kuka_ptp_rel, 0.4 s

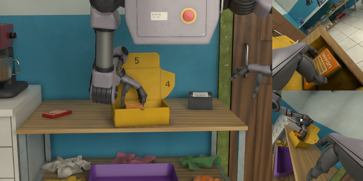R joints -26 73 120 142 -30 -88, 372 -272 1007, 28 50 -82, 41 71 57, 96, tips 15 -10 123, 26 103 125, 5 104 125, -16 104 122, -39 99 105. L joints 8 6 108 41 -97 -62, 455 200 905, 6 1 -100, -29 96 0, 71, tips 15 -2 125, 24 -88 125, 5 -88 126, -14 -88 122, -36 -84 110. Torso joints 537. Base. Camera -1363 -77 1309, 97 14 -18, 14 -99 -1

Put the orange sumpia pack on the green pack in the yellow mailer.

R: PTP_REL {A1 0.00, A2 0.23, A3 -0.16, A4 0.45, A5 -0.04, A6 -0.34}
L: PTP_REL {A1 0.11, A2 -2.42, A3 -7.45, A4 -2.66, A5 5.40, A6 -5.03}
L: GRIP(56.0)
